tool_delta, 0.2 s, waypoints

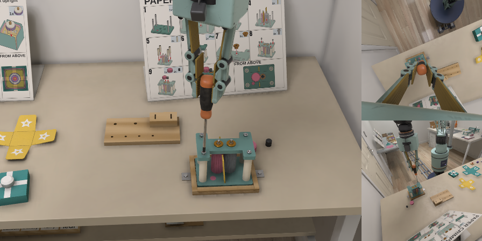R 53 580 819, 0 100 0, -89 0 46, 31. Base. Camera 869, 0 63 77, 100 0 0

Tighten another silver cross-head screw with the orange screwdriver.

R499500500500500458490 B500500500
